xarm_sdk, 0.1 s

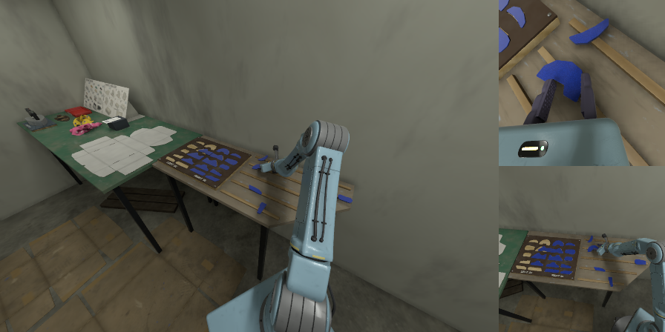R 651 -286 38, 84 -3 -54, -4 -100 0, 41. Head -26 38. Camera 18 147 620, 71 -35 -62, -44 -90 0
arm.set_servo_cartesian([650.6, -285.8, 37.9, -179.8, -57.6, -2.5])
arm.set_gripper_position(487)
head.move(-26.1, 38.0)

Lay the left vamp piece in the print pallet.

arm.set_servo_cartesian([650.5, -285.8, 27.9, -180.0, -57.7, -2.3])
